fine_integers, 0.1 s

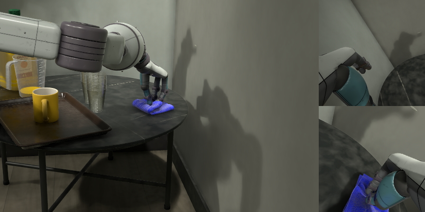R 997 -290 433, -1 0 -100, 99 -14 -1, 0, tips 21 47 154, 30 65 156, 6 66 155. L 790 100 855, 14 0 -99, -99 0 -14, 119, tips 21 14 152, 30 -130 154, 6 -130 154. Camera -138 -1476 1001, 66 67 -34, 72 -69 4
99723,-29018,43302,-23687,-20549,95,0,2133,4662,15420,2980,6486,15556,600,6562,15539,78979,9977,85535,-21522,21464,-1535,11900,2139,1352,15194,2993,-12960,15360,582,-13011,15448

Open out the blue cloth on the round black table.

99497,-28988,43555,-23764,-20615,-36,0,2182,5517,15119,2923,5701,15281,599,6263,15343,78991,9993,85527,-21523,21464,-1534,11900,2135,1351,15194,2995,-12960,15360,582,-13011,15448
